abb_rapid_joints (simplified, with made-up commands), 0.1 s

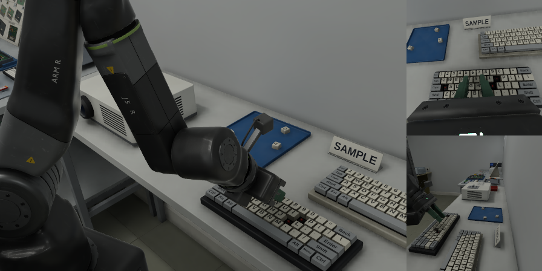R joints 56 34 131 -57 -32 -159, 340 -300 71, 65 -16 -75, -28 -96 -4, 26. Torso joints 443. Camera -225 -534 573, 72 46 -52, 49 -87 -10
MoveAbsJ [55.7,34.3,131.2,-56.6,-32.1,-158.6], v10, fine, tool0;
g_MoveTo 25.5;
Set_torso [442.5];

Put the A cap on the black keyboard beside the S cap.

MoveAbsJ [46.0,34.5,128.2,-50.9,-29.1,-159.2], v400, fine, tool0;
